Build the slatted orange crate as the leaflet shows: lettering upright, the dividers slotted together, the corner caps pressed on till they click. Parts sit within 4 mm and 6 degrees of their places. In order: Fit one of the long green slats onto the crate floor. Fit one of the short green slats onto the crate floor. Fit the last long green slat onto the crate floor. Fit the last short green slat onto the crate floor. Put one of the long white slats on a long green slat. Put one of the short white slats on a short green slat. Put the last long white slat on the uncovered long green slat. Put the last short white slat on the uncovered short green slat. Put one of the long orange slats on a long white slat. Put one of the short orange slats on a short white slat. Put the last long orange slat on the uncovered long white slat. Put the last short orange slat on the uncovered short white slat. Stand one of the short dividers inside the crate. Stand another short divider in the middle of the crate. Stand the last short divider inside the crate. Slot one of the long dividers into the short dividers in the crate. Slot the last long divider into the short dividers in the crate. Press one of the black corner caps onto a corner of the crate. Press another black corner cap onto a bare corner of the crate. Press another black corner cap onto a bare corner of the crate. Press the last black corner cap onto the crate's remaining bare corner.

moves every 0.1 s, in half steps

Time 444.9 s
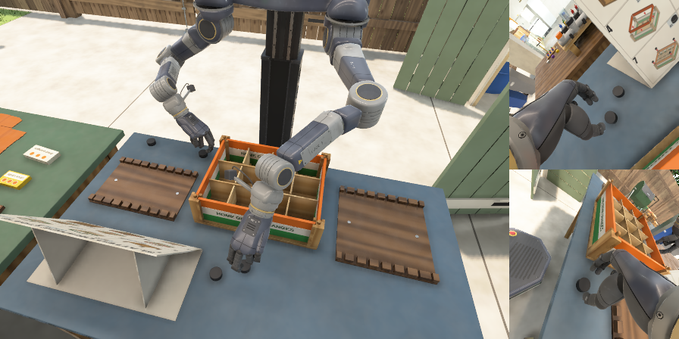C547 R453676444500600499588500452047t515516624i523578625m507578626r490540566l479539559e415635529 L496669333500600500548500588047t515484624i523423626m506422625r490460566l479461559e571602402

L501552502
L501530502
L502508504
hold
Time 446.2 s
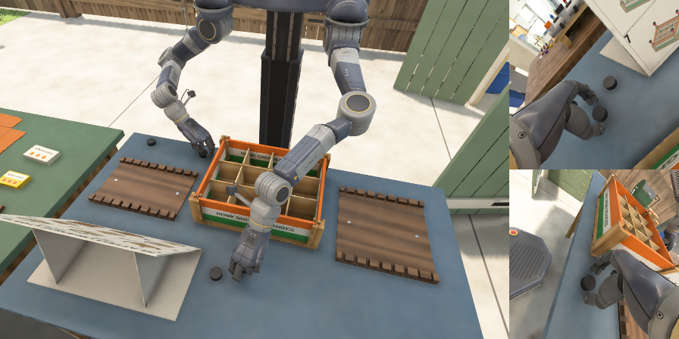C547 R453682444501600500588500452047t515516624i523578625m507578626r490540566l479539559e417636529 L496682333500600500548500588047t515484624i523423626m506422625r490460566l479461559e568610404

L501510502
R501502502
hold
Rt500504500i500496500m500495500 Lt500496500i500504500m500504500
R501500502t500505500i500495500 Lt500495500i500505500m500505500
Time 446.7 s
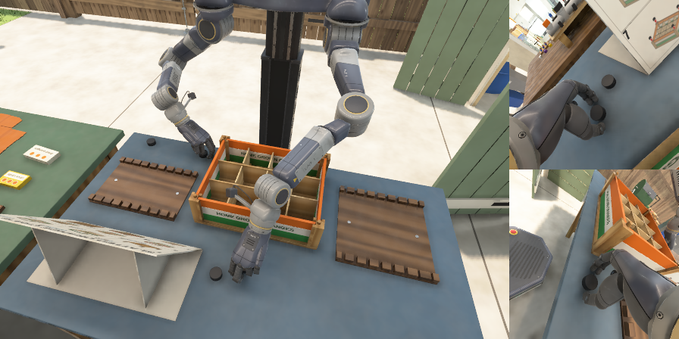C547 R453684444501600500588500452047t515516624i523578625m507578626r490540566l479539559e417637529 L496684333500600500548500588046t515484624i523423626m506422625r490460566l479461559e567610404

Rt500505500i500495500m500495500 L501500502i500505500
Rt500504500i500495500m500494500 Lt500496500i500505500m500505500
Rt500504500i500495500m500494500 L502500504t500497500i500505500m500505500
Rt500504500i500495500m500494500 Lt500497500i500505500
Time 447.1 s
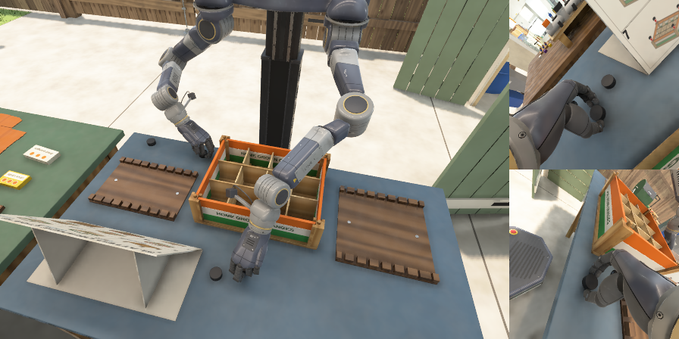C547 R453684444501600500588500452033t515522624i523571625m507569626r490540566l479539559e417637529 L496684333500600500548500588033t515478624i523430626m506429625r490460566l479461559e567611404

Rt500504500i500495500m500494500 Lt500497500i500506500m500505500
Rt500499500i500495500m500499500 Lt500496500i500506500m500505500
Rt500502499i500499499m500498499 Lt500501500i500500499
Rt501517496i499494498m499493497r500500499l500500499 Lt501492499i500504499m500502499
